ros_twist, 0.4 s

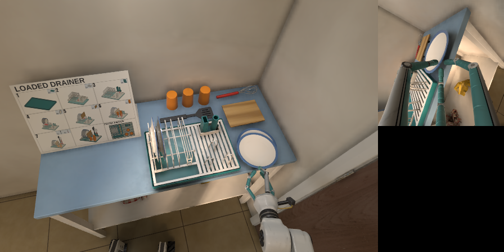R 447 -543 37, 90 -9 -42, -42 4 -91, 18, tips 0 -15 199, 13 8 199, -13 8 200. Base. Camera 100 -231 899, 54 -2 -84, 4 -100 5

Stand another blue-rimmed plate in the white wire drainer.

twist: {linear: {x: 0.045, y: -0.003, z: -0.020}, angular: {x: 0.00, y: 0.00, z: 0.00}}
gripper: {position: 0.017}
thumb: {thumb_x: 0.000, thumb_y: 0.000, thumb_z: 0.000}
index: {index_x: 0.000, index_y: 0.000, index_z: 0.000}
middle: {middle_x: 0.000, middle_y: 0.000, middle_z: 0.000}
cmd_vel: {linear: {x: 0.000, y: 0.000}, angular: {z: 0.000}}
